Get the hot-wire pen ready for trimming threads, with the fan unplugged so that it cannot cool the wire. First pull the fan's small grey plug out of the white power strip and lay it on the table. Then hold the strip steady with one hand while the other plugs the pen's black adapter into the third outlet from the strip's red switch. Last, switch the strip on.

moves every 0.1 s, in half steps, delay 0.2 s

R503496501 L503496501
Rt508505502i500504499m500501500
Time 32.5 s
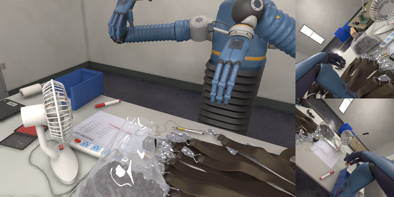C527 R476553515500600500453500412116t515473639i523611642m506611642r489611637e456575628 L558569397500600500547500588116t515527639i523389642m506389642r490388637e682568420

Rt539529504i501518493m500510500r500505499
Rt567567490i502529487m499533495r498520496
Rt560599465i503539475m499541490r495534489
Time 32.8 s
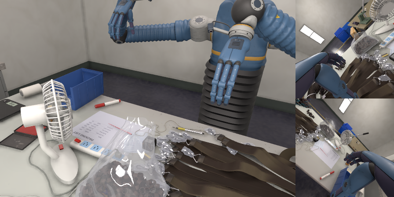C527 R476553515500600500453500412116t521477640i523614641m506612642r489612637e456575628 L558569397500600500547500588116t515527639i523389642m506389642r490388637e682568420

Rt514608446i502524483m498540481r493539480
Rt480577457i501512490m499526483r495524484
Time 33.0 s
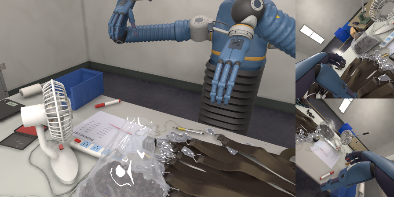C527 R476553515500600500453500412088t586540628i525643627m505644638r487634633e456575628 L558569397500600500547500588116t515527639i523389642m506389642r490388637e682568420

Rt474538479i501508492m499512490r498512489
Rt486510496i499501500m500500499r499505495
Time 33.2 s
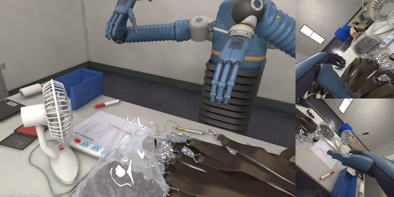C527 R476553515500600500453500412047t587596596i526653618m505662627r483654621e456575628 L558569397500600500547500588116t515527639i523389642m506389642r490388637e682568420

Rt495492507i492474520m499465521r500489509
Rt491473514i488430535m499407519r503437526
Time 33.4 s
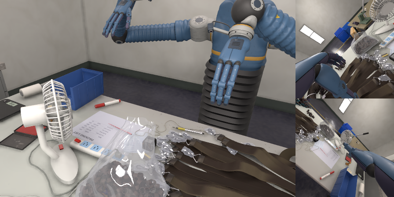C527 R476553515500600500453500412031t567617585i527658614m504668622r482660615e456575628 L558569397500600500547500588116t515527639i523389642m506389642r490388637e682568420

Rt479457513i491402523m502379471r507386499
Rt464447501i496424506m503412438r508395447
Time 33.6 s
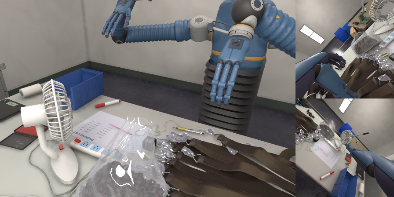C527 R476553515500600500453500412016t565611590i521640630m504644638r482650623e456575628 L558569397500600500547500588116t515527639i523389642m506389642r490388637e682568420

Rt466457492i500465497m503467445r506444433
Rt481478493i500491498
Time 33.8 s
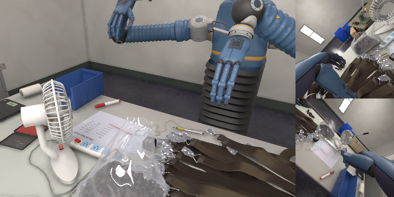C527 R476553515500600500453500412000t543573599i514559647m506539603r489543612e456575628 L558569397500600500547500588116t515527639i523389642m506389642r490388637e682568420

Rt494492496i500495498
Rt497496498i500495498r500500497
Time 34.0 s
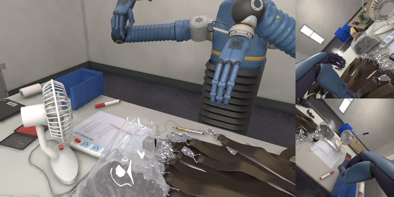C527 R476553515500600500453500412000t526553593i514551645m506535583r491531577e456575628 L558569397500600500547500588116t515527639i523389642m506389642r490388637e682568420

Ri501495498 Lm500502500
Ri501496499m500500499 Li497500500m499521499r500512501
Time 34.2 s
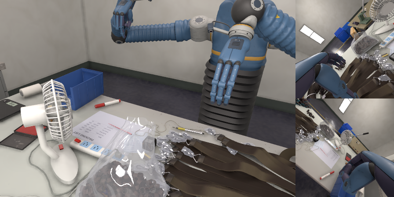C527 R476553515500600500453500412000t524550591i514548644m506535581r491531572e456575628 L558569397500600500547500588116t515527639i523389642m506389642r490388637e682568420

Li495500500m498554482r499551491
Ri500498499 Li493500500m500566458r500572464
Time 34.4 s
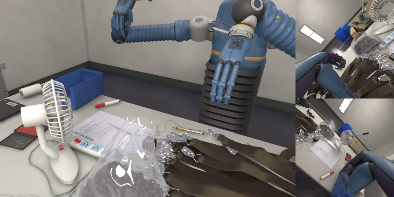C527 R476553515500600500453500412000t522547590i515544643m506534581r491531571e456575628 L558569397500600500547500588116t515527639i522389642m506396642r490392638e682568420

Lm502548444r502559437
Lr502526447
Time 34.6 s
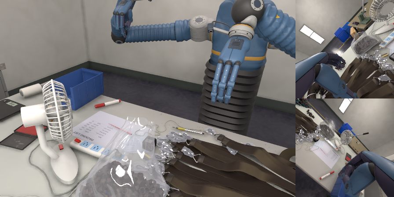C527 R476553515500600500453500412000t522547590i515543643m506535580r491531571e456575628 L558569397500600500547500588101t515527639i519389642m504433631r489427633e682568420

hold
Lm500501495r501500492
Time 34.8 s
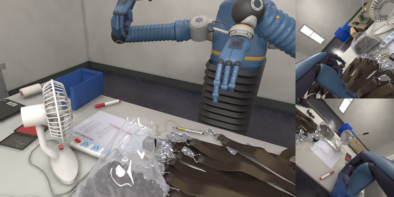C527 R476553515500600500453500412000t522547590i515542642m506535580r491531571e456575628 L558569397500600500547500588086t515527639i515389642m506464590r490468586e682568420

Lt500499500i500501500
R502502486498500501500 L494500501500504500500t500496502i500504500
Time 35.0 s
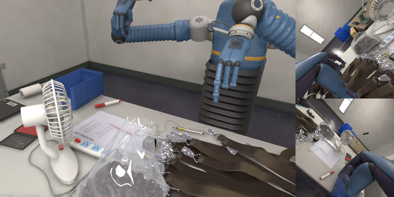C527 R476553515500600500453500412000t522547590i515542642m506535580r491531571e456575628 L558569397500600500547500588085t515527639i515389642m506466582r491469572e682568420

R499510462494500501500 L479506502497512499500t500493502i500507500
R493520437490498503500 L463512503496520497500t500491502i500509500
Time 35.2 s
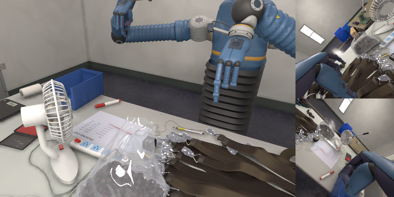C527 R476553514500600500453500412000t522547590i515542642m506535580r491531571e456575627 L558569397500600500548500588084t515527639i515390642m506466581r492469571e681568420

R490528418488498504500 L453516504496526497500t500490501i500510500
R490532409486500503500 L444518504496530497500t500491503i500511500
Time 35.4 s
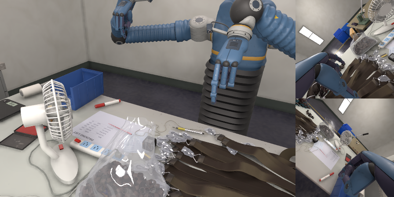C527 R475556507500600496453497412000t522547590i515542642m506535580r491531571e456578623 L553570397501600499554500584074t515521640i515397642m506466581r492469571e679568420

R490532404484500504500 L442518505496532497500t500488501i500511500
R491532406485498505500 L442518505496532497500t500489500i500510500
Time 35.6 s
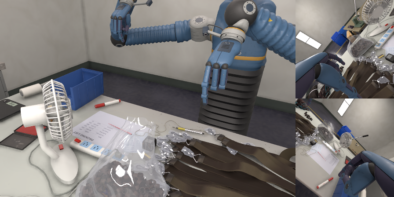C527 R473560497499600492453492412000t522547590i515542642m506535580r491531571e456582616 L547573397502600498563500577064t515514643i515404642m506466581r492469571e675569421

R491532406485498505500 L444518504496530497500t500490499i500510500
R489534407484498504500e512548443 L444520504496530497500t500498499i500510500e455504509
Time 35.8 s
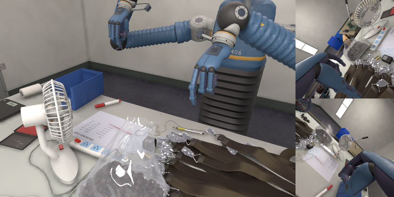C527 R471564486497599487454487412000t522547590i515542642m506535580r491531571e456586610 L540575398504600496572500569052t515505643i515411642m506466581r492469571e670570421

R489540407484498504500e515552445 L445522503495532498500t500495498i500505500
R490544409484500504500 L445522505495532498500t500494499i500505500
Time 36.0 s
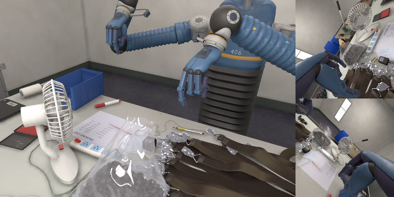C527 R470566478497598483455483412000t522547590i515542642m506535580r491531571e457590604 L536577398504600495578500563049t515505645i515416642m506466581r492469570e665570422

R491544411482500504500 L446522505496530497500t500497500
R491550415484498504500 L446526505496530497500t500496500
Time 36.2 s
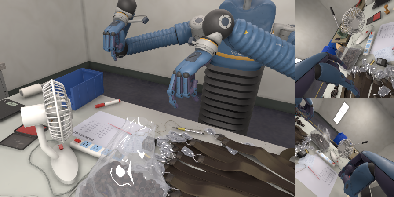C527 R469571468496597478455478413000t522547590i515542642m506535580r491531571e459595598 L529580398505600493585500553044t515502643i515420642m506466581r492469571e661570423

R489556416484498504500 L448528504496532497500t500499500
R490558418484500504500e524556463 L448526504496532497500t500491502i500509499m500500498r500499498
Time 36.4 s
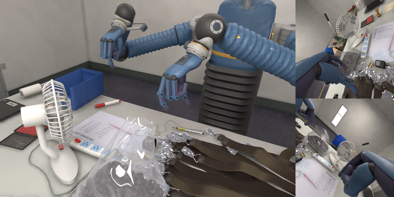C527 R467576458495596472456473414000t522547590i515542642m506535580r491531571e460599594 L523583398505599491590499543041t515500643i515422642m506466581r492469570e656571425

R492562421484500504500e527558464 L448526504495532498500t499498500i499500500m501500500r500499500
R491566424485498505500e529556468 L451530505495530498500r500500501
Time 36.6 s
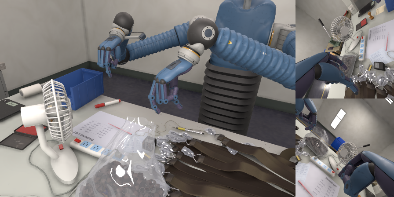C527 R465585446494594466457467416000t522547590i515542642m506535580r491531571e463604590 L516587399506599489596498529036t516497643i515425642m506466580r492469570e651572427

R493570428483498506500 L451532505496530497500m500500501
R494572429482500504500 L451532505496532497500i500498500
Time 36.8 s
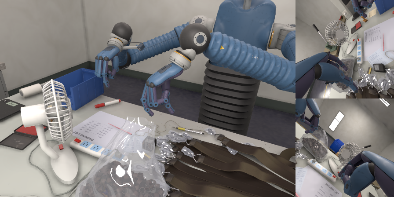C527 R464590440493592462457463417000t522547590i515542642m506535580r491531571e465609586 L511590399505599486598498520035t516495644i515425642m507465580r492468570e646573428

R492574430484500504500 L453534504496532497500
R492572430486498503500 L454534503496530497500
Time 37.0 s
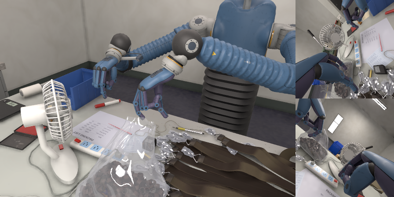C527 R463600430492589455459456420000t522547590i515542642m506535580r491531571e468615584 L504594399505599484600496506037t515496643i515422642m506465580r492469571e640574431

R492572430484498504500e539554462 L455534505496530497500
R490572436487500504500e539552462 L455536505495532498500
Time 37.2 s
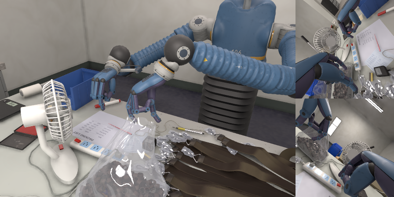C527 R462606424491587452459453422000t522547590i515542642m506535580r491531571e471619580 L500598399504598483600495497037t515496643i515422642m506465580r492469571e635575434

R488572445492500502500e534540465 L455538505495532498500
R488560463 L457538504496530497500e431492541
